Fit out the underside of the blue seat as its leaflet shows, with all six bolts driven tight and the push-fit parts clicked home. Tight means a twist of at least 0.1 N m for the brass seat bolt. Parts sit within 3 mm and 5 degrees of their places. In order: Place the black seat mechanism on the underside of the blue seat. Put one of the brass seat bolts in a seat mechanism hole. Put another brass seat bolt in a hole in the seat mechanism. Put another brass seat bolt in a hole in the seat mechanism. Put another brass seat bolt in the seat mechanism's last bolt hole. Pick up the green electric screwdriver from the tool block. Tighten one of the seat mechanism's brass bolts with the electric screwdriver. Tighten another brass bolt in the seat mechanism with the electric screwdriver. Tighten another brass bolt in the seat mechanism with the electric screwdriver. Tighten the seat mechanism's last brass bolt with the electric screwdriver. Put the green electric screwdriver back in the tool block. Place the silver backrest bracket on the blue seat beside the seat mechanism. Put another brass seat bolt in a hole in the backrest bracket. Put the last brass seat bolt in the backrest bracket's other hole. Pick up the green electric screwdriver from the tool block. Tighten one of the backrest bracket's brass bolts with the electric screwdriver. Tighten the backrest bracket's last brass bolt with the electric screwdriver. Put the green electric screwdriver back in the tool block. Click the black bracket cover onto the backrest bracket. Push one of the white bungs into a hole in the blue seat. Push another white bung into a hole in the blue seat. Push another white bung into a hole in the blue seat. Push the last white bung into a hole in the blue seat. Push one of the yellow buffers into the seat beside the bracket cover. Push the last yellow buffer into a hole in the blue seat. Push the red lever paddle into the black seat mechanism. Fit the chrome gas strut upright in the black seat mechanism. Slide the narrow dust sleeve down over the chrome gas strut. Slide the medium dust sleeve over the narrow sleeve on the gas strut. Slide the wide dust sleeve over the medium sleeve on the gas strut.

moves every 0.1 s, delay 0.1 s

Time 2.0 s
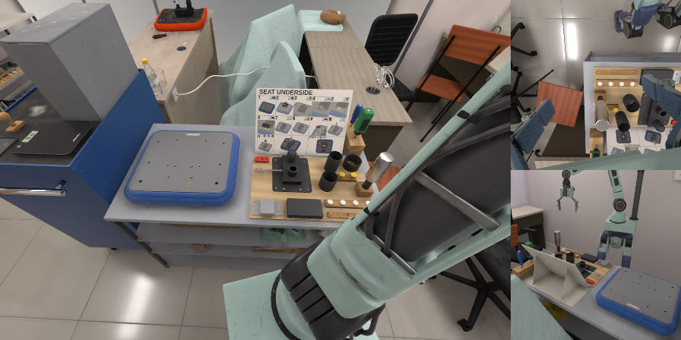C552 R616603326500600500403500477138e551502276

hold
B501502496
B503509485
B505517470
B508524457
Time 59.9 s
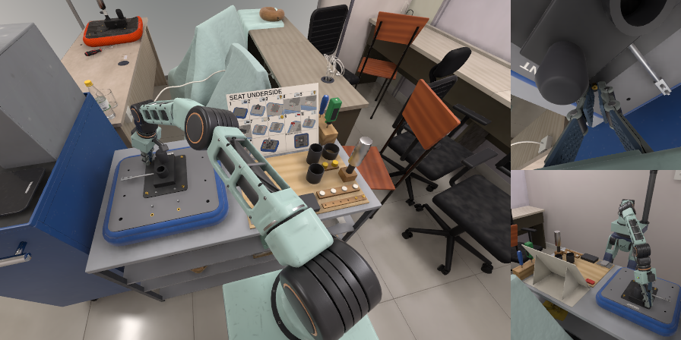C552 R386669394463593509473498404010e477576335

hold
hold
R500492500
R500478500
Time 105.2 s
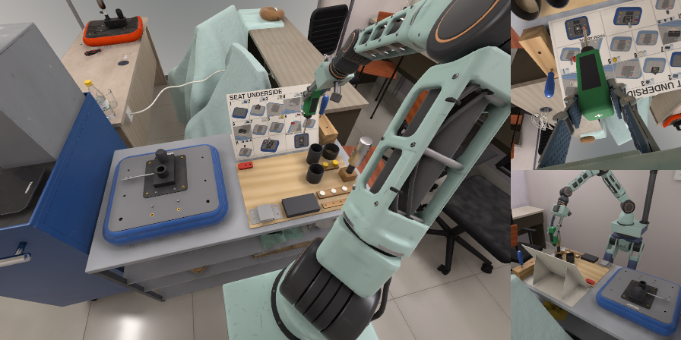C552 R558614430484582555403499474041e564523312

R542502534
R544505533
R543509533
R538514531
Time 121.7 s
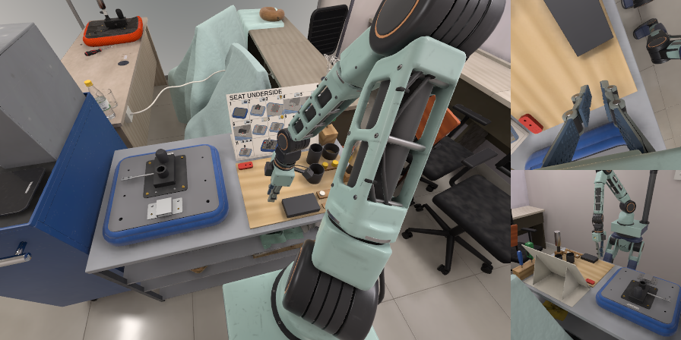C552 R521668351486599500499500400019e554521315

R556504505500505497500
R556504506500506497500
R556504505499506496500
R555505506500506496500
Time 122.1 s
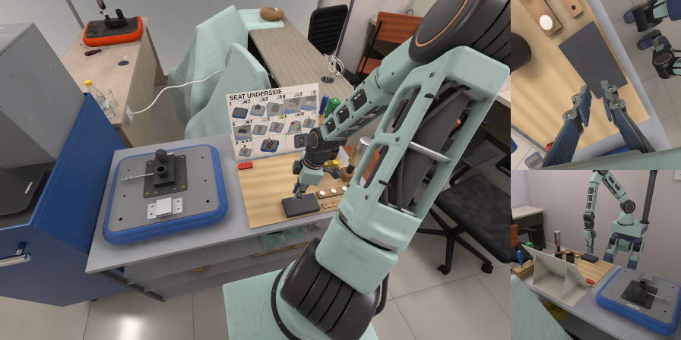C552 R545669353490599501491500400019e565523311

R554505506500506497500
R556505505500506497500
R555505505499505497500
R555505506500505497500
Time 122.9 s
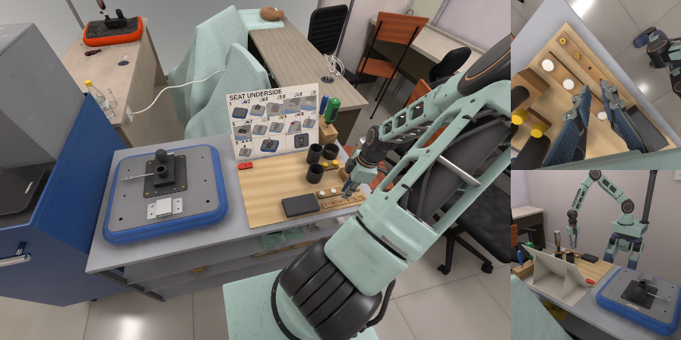C552 R592674358497600501475500403019e584534306

R527507502499503498500
R515505502
hold
R500500500
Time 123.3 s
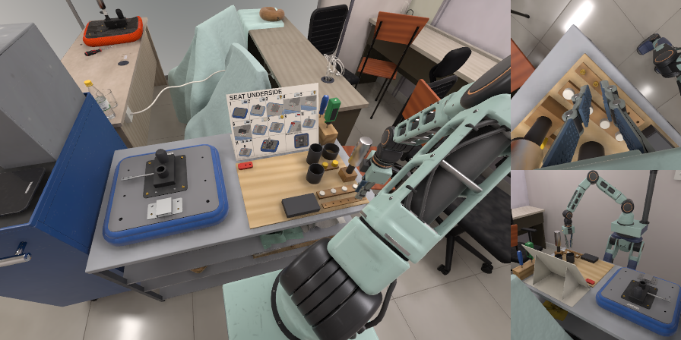C552 R602677359499600500471499404019e586538307

hold
hold
R499507500
R499515500
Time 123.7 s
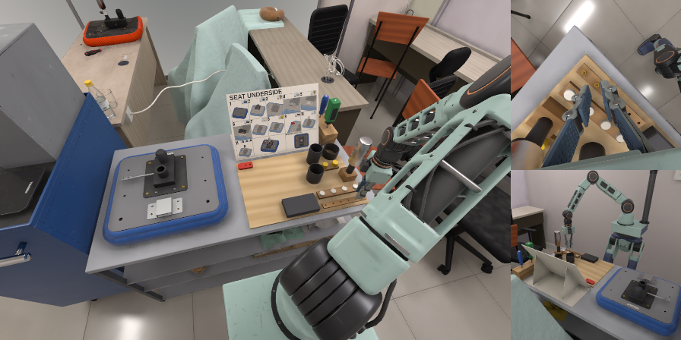C552 R602677359499600500471500404019e586538308

R499517500
R500513500
R499507500
hold
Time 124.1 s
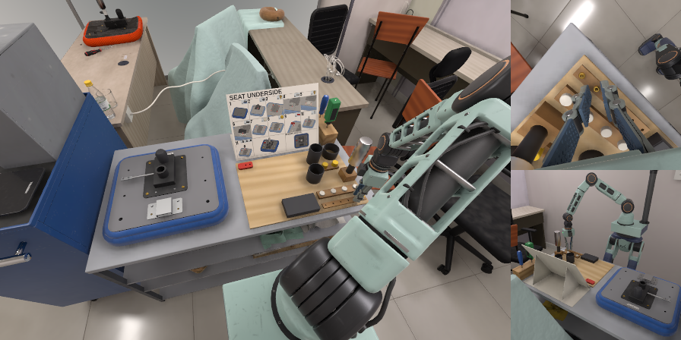C552 R602683359499600499471499404019e587542310

R500500500
R500500500500500500480
hold
R500500500
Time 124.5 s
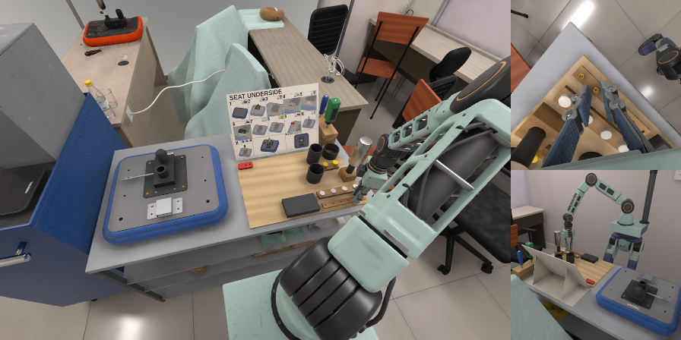C552 R602683359499600500471499404014e587542310

hold
hold
hold
hold
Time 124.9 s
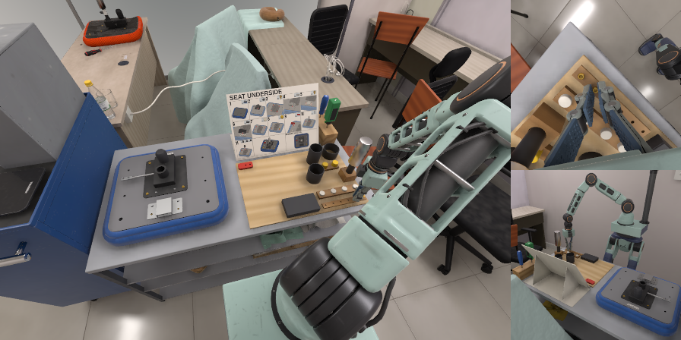C552 R602683359499600500471499404009e587542310

R500494500
R500486500
R500480500
R500480500
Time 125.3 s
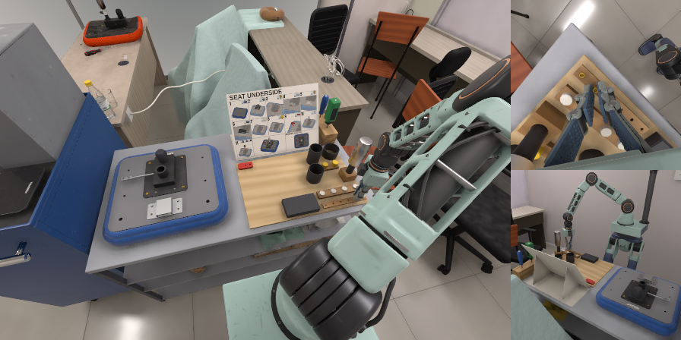C552 R602679359499600500471500404009e586539308

R500486500500500500500
hold
hold
hold
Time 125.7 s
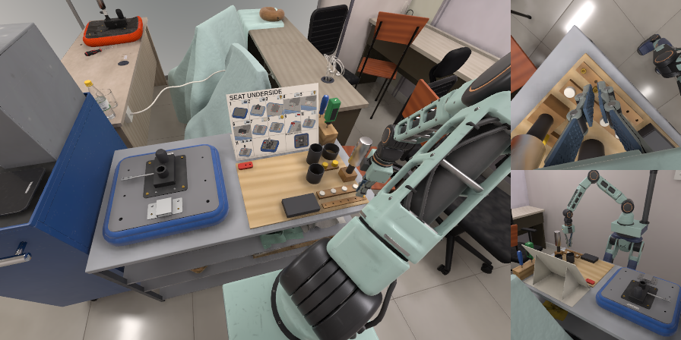C552 R602675359500600500471500404009e585536306

hold
R487496498
R472493497
R458492495
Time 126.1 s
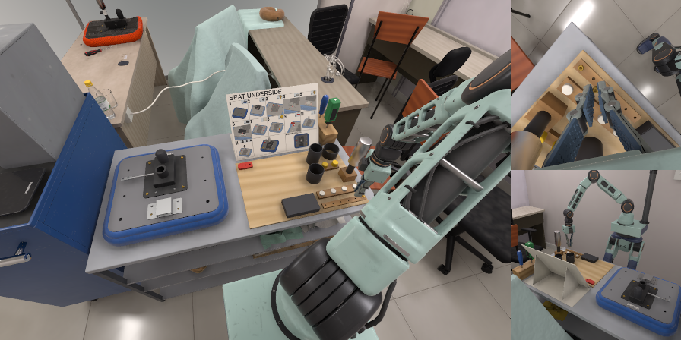C552 R596673358500600500471500404009e582533307

R451493494
R447493493
R446494493
R446495493500498501500
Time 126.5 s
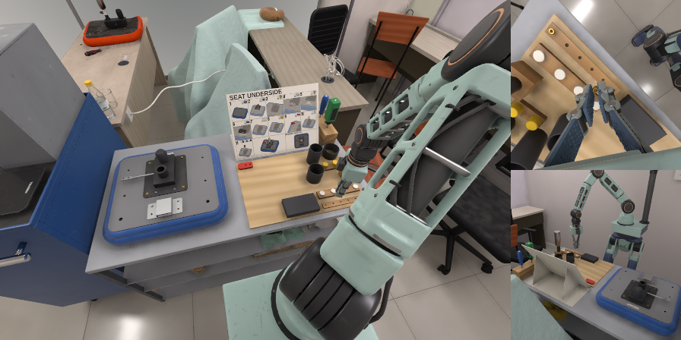C552 R577671356500600500471500404009e573527309

R447495493500496501500
R446495493499495500500
R445495493499495500500
R447496493500495500500
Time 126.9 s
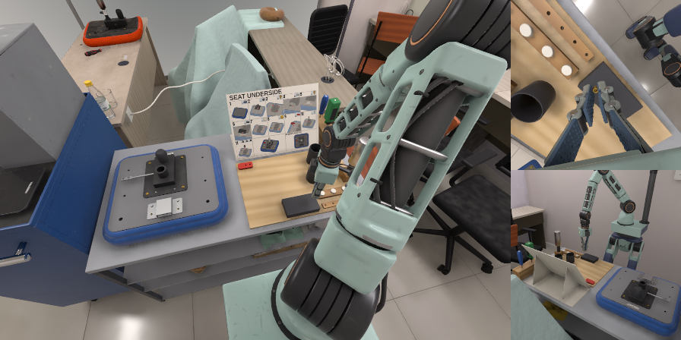C552 R551668352501600500477500403009e555520312

R447495493500495501500
R446496493500495501500
R446496494500495500500
R446496493500495500500
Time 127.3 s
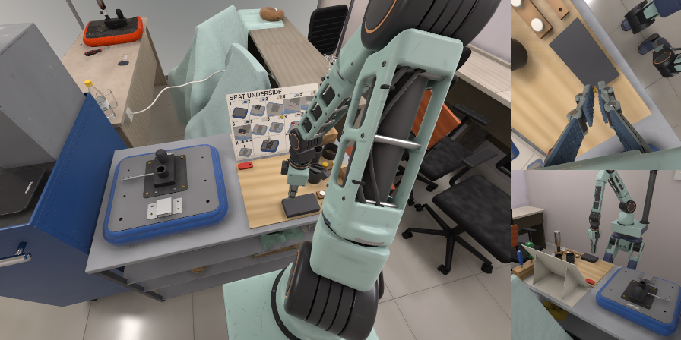C552 R528666349501600500485501401009e540516314

R446496493500495501500
R447496493500495501500e475499502
R447496494500495500500e475500501
R447496494500495500500e472501501
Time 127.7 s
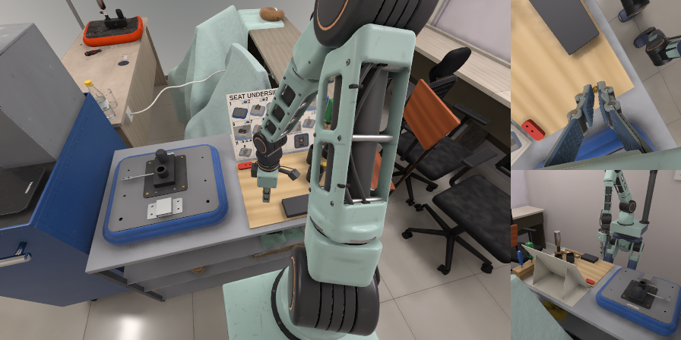C552 R504664346501600501492501400009e527515314

R447497493500495501500
R446497493500495501500
R446497493500495500500
R446496493500495500500
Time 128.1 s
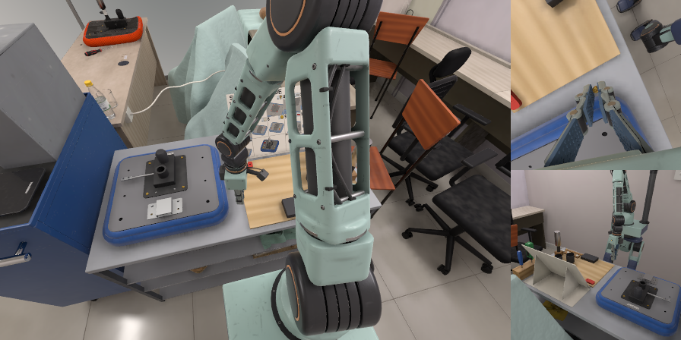C552 R481663343501600501500501400009e514517315

R446496493500495501500
R446497493500495501500
R447498493500495501500
R446498493500495500500
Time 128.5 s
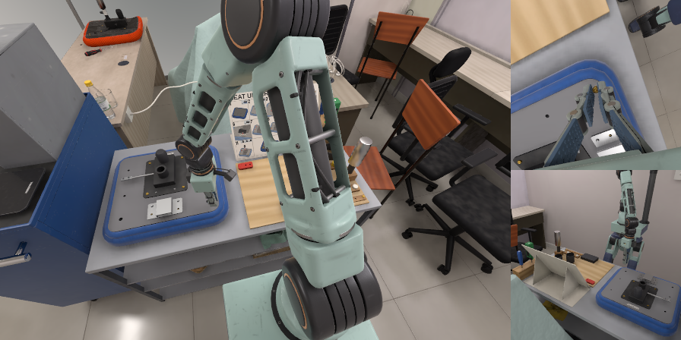C552 R458662340501600501507501400009e503520315

R445498494500495500500
R445498494501495501500
R446499493501495501500
R447500493501495501500
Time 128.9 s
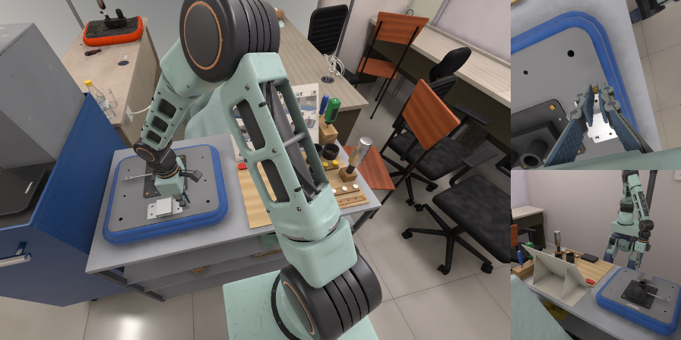C552 R434661337502600501515501401009e490527316

R446501493500495500500
R450503494500495500500
R455505494501495501500
R467508496
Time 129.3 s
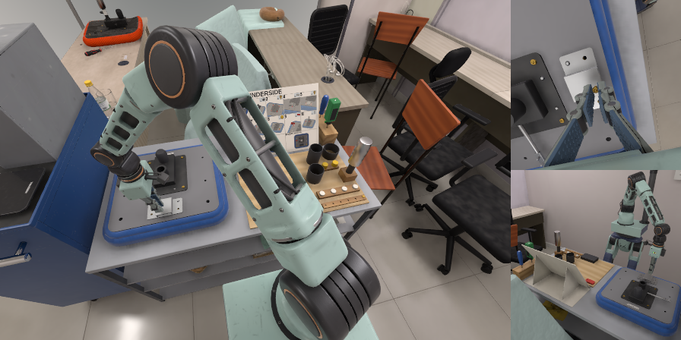C552 R413662334502600501522501403009e477536315

R478509498500498501500
R489506499
R497502500
hold
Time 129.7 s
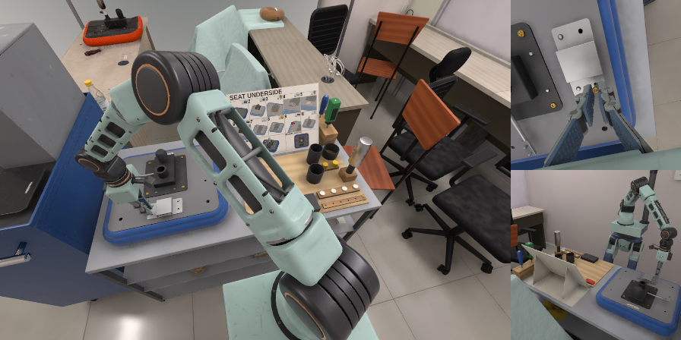C552 R407665333501600501524501403009e473541316

hold
R500505500
R500510500
R500511501
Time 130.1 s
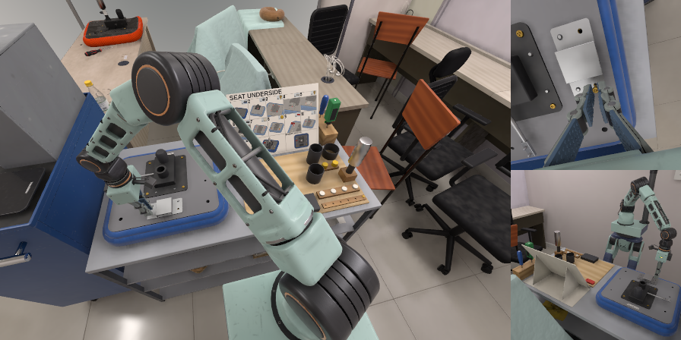C552 R407667333501600501524501403009e473542316

R500508501
R500507500
R500507499
hold
